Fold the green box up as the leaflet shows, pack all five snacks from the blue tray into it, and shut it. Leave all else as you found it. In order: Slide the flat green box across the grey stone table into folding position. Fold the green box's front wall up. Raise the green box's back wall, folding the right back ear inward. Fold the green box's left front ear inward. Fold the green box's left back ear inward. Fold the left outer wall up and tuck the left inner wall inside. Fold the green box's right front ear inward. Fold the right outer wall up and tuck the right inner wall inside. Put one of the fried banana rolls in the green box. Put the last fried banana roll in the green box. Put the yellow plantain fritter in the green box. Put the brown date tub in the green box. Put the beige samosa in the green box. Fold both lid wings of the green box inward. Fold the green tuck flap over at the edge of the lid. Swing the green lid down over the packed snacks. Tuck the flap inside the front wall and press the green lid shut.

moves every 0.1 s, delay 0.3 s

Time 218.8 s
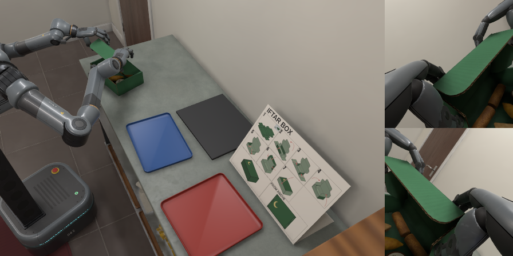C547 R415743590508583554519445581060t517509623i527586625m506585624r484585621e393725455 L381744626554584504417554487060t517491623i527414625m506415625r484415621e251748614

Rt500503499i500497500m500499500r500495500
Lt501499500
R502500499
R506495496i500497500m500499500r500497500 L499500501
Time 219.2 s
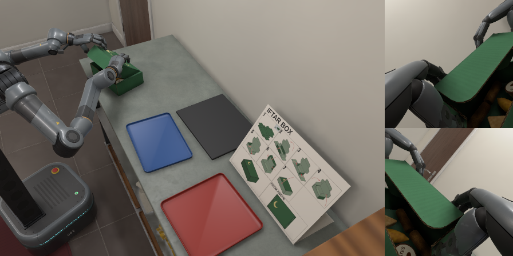C547 R412748587514579560515439578061t517508624i527586625m506585624r484584621e385734452 L378749623560580509421561491060t517492624i527415625m506415625r484415621e246753607

R511487493r500498500 L498500502
R510470492i500499500m500501500r500502500 L498500502t500499500
R505456493499501500500t500503500i500498500m500497500r500501500 L498500502
R497456498497504501500t500503500i500497500 Li500503500
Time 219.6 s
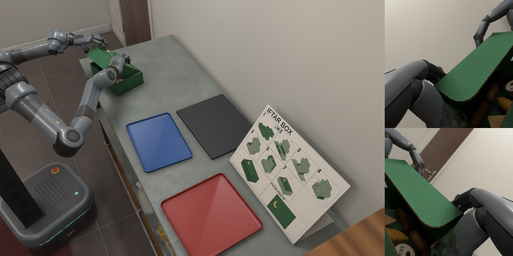C547 R413747586514579559515439578057t516510623i527584625m506584624r485579621e387730451 L378749624560580508421560491060t518492624i527414625m506415625r484415621e245752608

R493470501496506502500i500496500m500496500r500499500e509487504
R496486502t500504500i500498500m500499500
Rt500500501
Rt500502500i500499500m500499500
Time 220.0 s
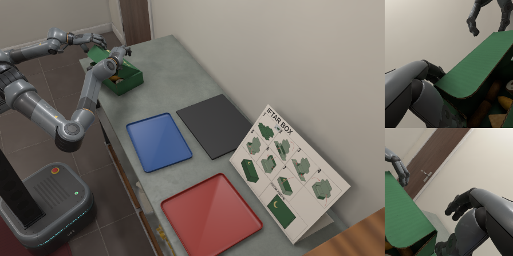C547 R414730584515581557519441579052t517513623i527581624m506581624r484580621e392720450 L377749624560580509421560491060t517491624i527414625m506415625r484415621e245752608

R500500500t500499500 Lt500499499i500503500
R496498502498503501500
R492497505496506502500t500499500 Li500504500
R490496507495508503500 L499501500
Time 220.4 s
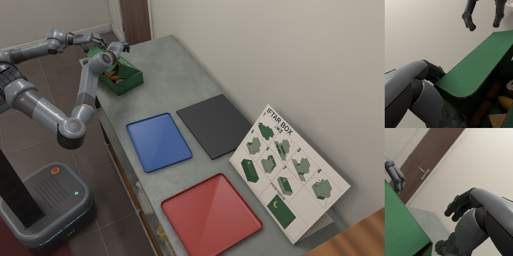C547 R414729584515582555521442579048t517515624i527579625m506580624r485579621e392719450 L377749624560580509421560491060t517492624i527414625m506415625r484415621e245752608

R489495508495509503500
R487496510494511504500
R483497512492513505500 Lt500499501
R481498513491514505500
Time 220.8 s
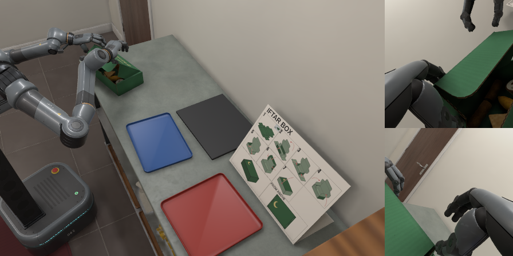C547 R411728586517585549531448580048t517514623i526579625m506579624r485579621e394723457 L377749624560580509421560491060t517492623i527414625m506415625r484415621e245752608

R480498514491514505500
R480498514491515506500 Lt501498500
R481498514490515506500
R482503513491514505500 Li500505500
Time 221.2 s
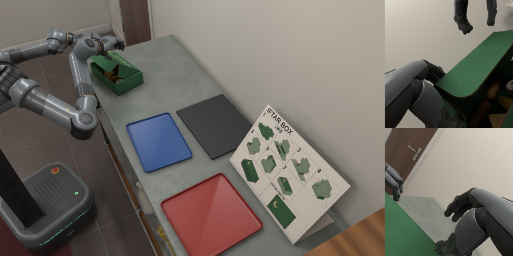C547 R403727591519592535549460577048t517514623i526579625m506579624r485579621e399726474 L377749624560580509421560491060t516492624i527415625m506415625r484415621e245752608

R484510511492512504500 Lt501499500
R489518507494508503500e498501522
R495524503
R500525500500501499500
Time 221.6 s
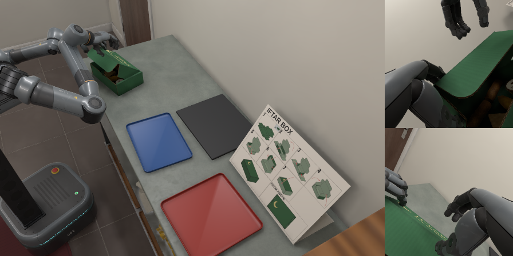C547 R395728596516597519568475569048t517514623i526579625m506579624r485579621e401727495 L377750624560580509421560491060t517491624i527415625m506415625r484415621e245752608

R500521498502500498500
R499518498504500496500
R497518497507500492500
R499518499509500491500
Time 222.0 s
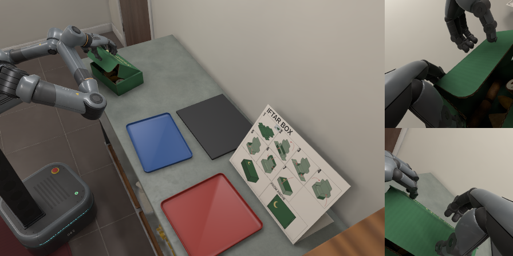C547 R393738597516598515572478566048t517514623i526579625m506579624r485579621e399729494 L377749624560580509421560491060t517491624i527415625m506415625r484415621e244752608

R502516502509499491500 Li500501500
R506516505506499494500 Li500497500
R508516507 Li500496500
R508517507500500500500t500501500 L499495503
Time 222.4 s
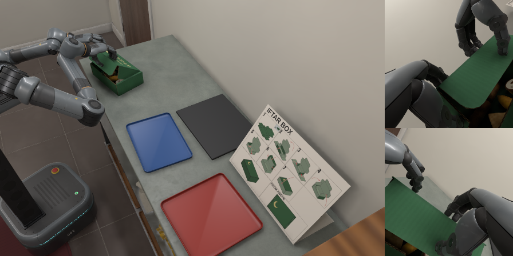C547 R393744597527593525569463563049t517514623i526579625m506579624r485579621e397733488 L377750624560580509421560491058t517492624i527419625m506415625r484415621e244752608

R508517507e500500502 L496488508
R505517504502500498500 L489480515t501498500
R501518500505500494500t501503501 L481472522t501500500
R498513497502500497500 L474472524500500504500t500501500
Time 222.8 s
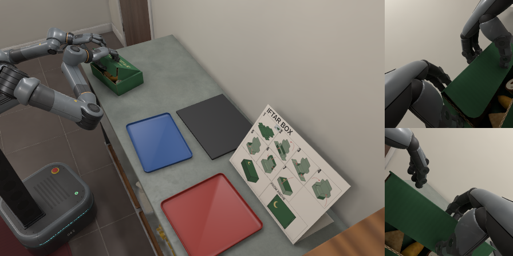C547 R396751600530591528567459562050t516513623i527579625m506580624r485579621e396734487 L376748625560580509421560491060t517492624i527415625m506415625r484415621e244751609

R497505497496500505500m500499501 L472478523499500509500
R498499497491500510500t501505500 L473485521498500513500
R498498497490500511500i500497500m500496500 L475491518497500515500
R498497497490500511500t500506499i500496500m500494499 L476494516497499516500
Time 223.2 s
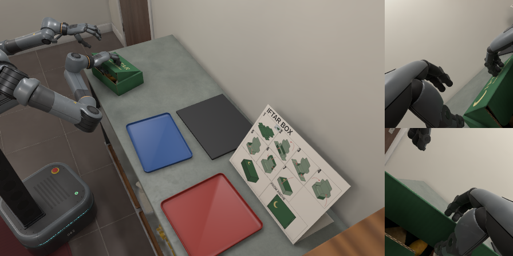C547 R396755600533589531565455561053t517512624i527581625m506581625r485579621e395736486 L367737634556582509418557491059t518491624i527415625m506415625r484415621e235738619

R498498497490500511500 L476495515497499517500
R497498497490500511500t500506499i500496500m500492499 L476494516498499517500
R498499498490501510500t500506499i500496500m500491499 L477495516498500517500
R499500499493501507500e503494509 L484497511498500512500
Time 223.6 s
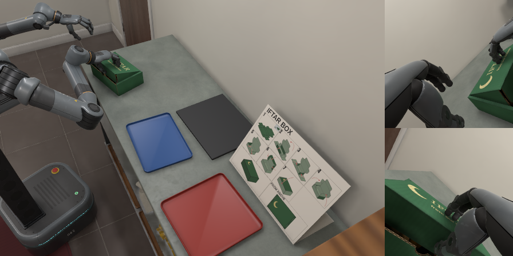C547 R394754598519597518571474566053t517513624i527580625m506584625r485579621e397734489 L355734641537593505408537488060t517491624i527415625m506415625r484415621e230723627

R500500500497500503500i500500501m500493498 L493498505
Ri500502500
Rt500502500m500495499
hold
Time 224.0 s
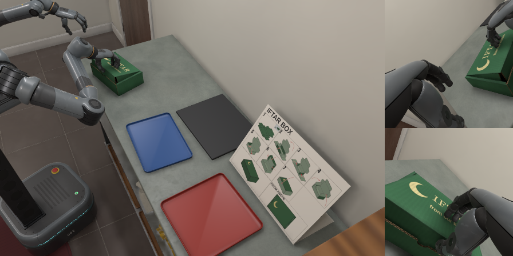C547 R393754597507600506573491567045t517516623i526577625m506579625r485579621e398732493 L346733647518598502403518487060t517491624i527415625m506415625r484415621e229715629

R500502500499500501500t500501500m500498500
R499504499498500503500t500501500m500499501
R498505498497500504500t500500501m500500501
R497504497497500503500
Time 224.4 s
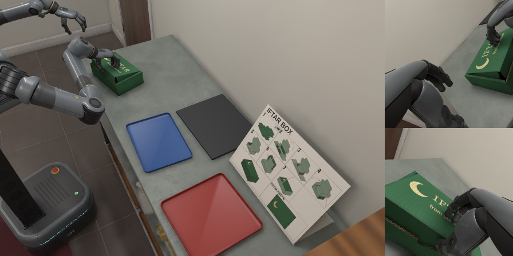C547 R393754597507600506573491568044t517517623i526579625m506576624r485579621e398732493 L346732647518598502402518487060t517491624i527415625m506415625r484415621e229715629

R497504497498500502500t500498500m500499500
R497505497498500502500m500499500
R497506497
R497505498499500501500t500499500m500499500
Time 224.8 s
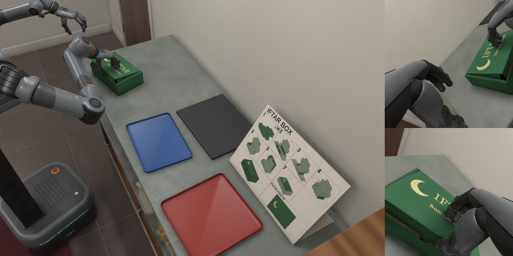C547 R392755596503600503573496568045t517517624i526579625m506578625r485579621e398732493 L346732647518598502402518487060t517491624i527415625m506415625r484415621e229715629

R497505498m500500499
R498506498m500500499
R498506498500500501500m500501500
R498506498
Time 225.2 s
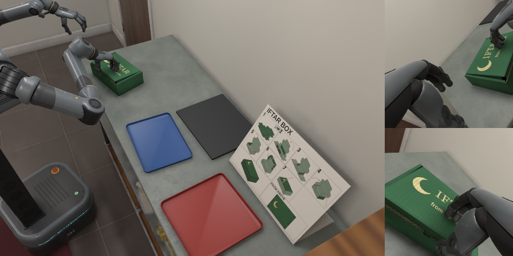C547 R391757595501600501573499568047t517515624i526579625m506578625r485579621e397733493 L346732647518598502402518487060t517491624i527415625m506415625r484415621e229715629

R498506498
R498506498499500500500
R498506498i500497500
R498506498
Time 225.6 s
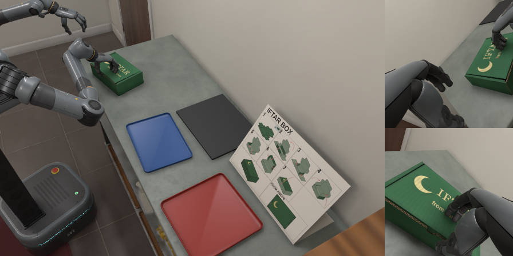C547 R390760594500600501573499568049t517515624i527581625m506579624r485579621e396734491 L346732647518598502402518487060t517491624i527415625m506415625r484415621e229715629

R499506498
R500500500500500500500
R501500501499500501500i500495500
hold
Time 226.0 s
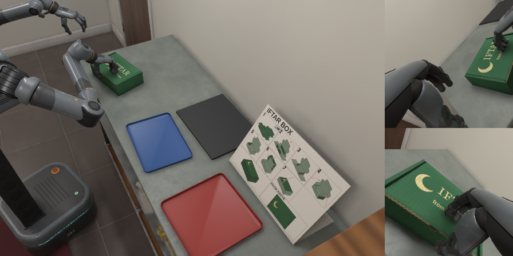C547 R389761594501600501573498568049t517514624i527581625m506579624r485579621e396735491 L346732646518598503403518487060t517491624i527415625m506415625r484415621e229715629

hold
hold
hold
R501498499500499500500i500499500
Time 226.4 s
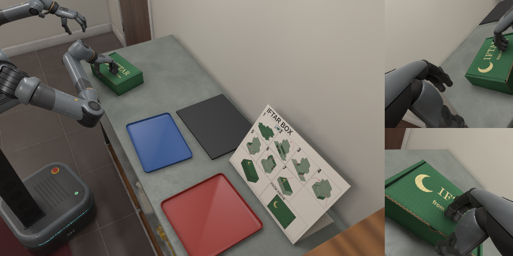C547 R389761594500600501573499568048t517514624i526578625m506579624r485579621e396734491 L346732647518598502402518487060t517491624i527415625m506415625r484415621e229715629

R506485494502494498500t500494500i500505500m500506500r499506500
R512471487504489496500t500489500i501512500m500511500r499511500
R520470479504488496500
R527475473504489497500
R531479471504490498500
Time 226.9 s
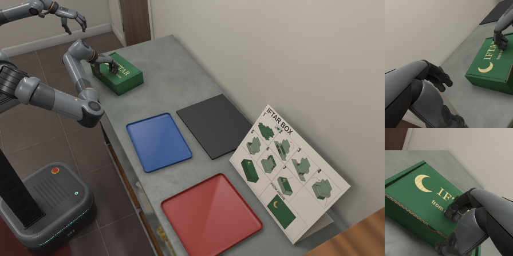C547 R391756593502600503569496572053t517512624i527580625m506582624r484583621e398731486 L346733647518598502402518487060t517491624i527415625m506415625r484415621e229715629

R532481470504491498500i500501500
R532481470504492497500
R532481470503492497500
R532482470503491497500
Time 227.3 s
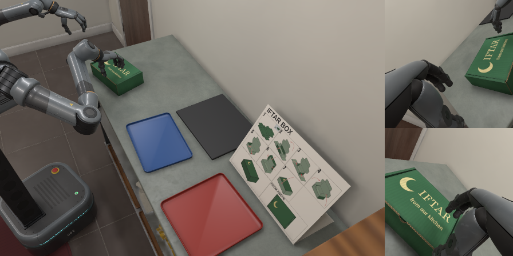C547 R403746581506599510556488582069t517504624i527589625m506590624r484590621e399722465 L346732647518598502402518487060t517491624i527415625m506415625r484415621e229715629

R530483473503492498500e488468465
R519489483502495499500
hold
R501500500
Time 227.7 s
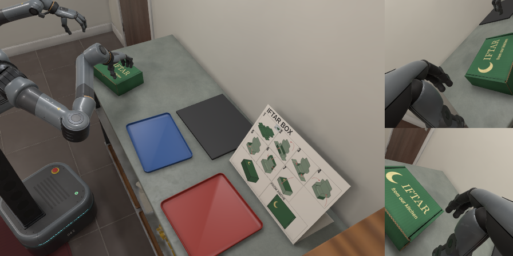C547 R417737568509598517544481588070t517503624i527590625m506590624r484590621e394709448 L346732647518598502403518487060t517491624i527415625m506415625r484415621e229715629

hold
hold
hold
hold
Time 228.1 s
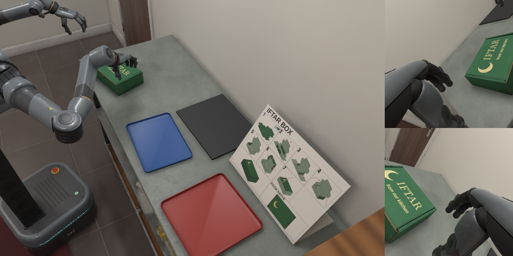C547 R421735566509598518541480589070t517503624i527590625m506590624r484590621e394707446 L346733647518598502402518487060t517491624i527415625m506415625r484415621e229715629

hold
hold
hold
hold
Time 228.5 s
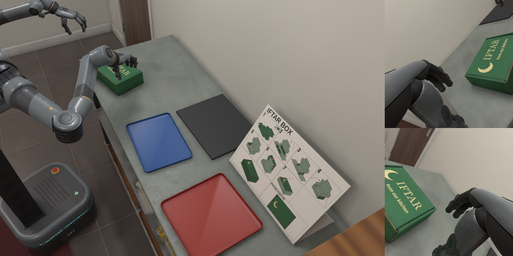C547 R421735566509598518542480589070t517503624i527590625m506590624r484590621e394707446 L346732647518598502402518487060t517491624i527415625m506415625r484415621e229715629

hold
hold
hold
hold
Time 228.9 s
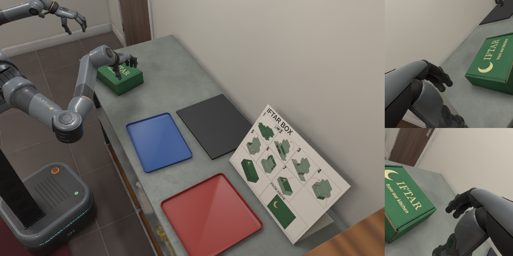C547 R421736566509598518542480589070t517503624i527590625m506590624r484590621e394707446 L346732647518598502402518487060t517491624i527415625m506415625r484415621e229715629

hold
hold
hold
hold
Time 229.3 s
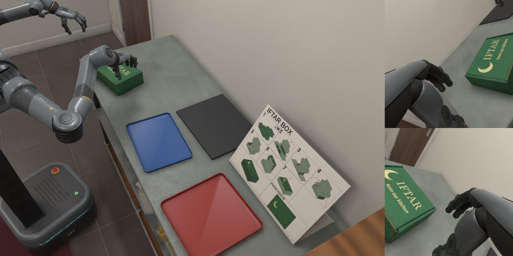C547 R421736566509598518542480589070t517503624i527590625m506590624r484590621e394707446 L346732647518598502402518487060t517491624i527415625m506415625r484415621e229715629

done
